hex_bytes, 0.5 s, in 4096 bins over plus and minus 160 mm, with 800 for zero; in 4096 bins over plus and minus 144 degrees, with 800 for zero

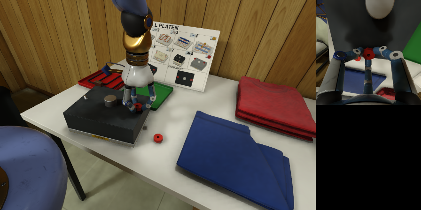R -44 317 416, 0 100 0, 58 0 81, 24, tips 0 -20 147, 19 10 146, -16 9 147. Camera 416, 4 60 80, 100 -7 0

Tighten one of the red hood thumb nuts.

8027F780F801804B61EEF800800800800800800800800800
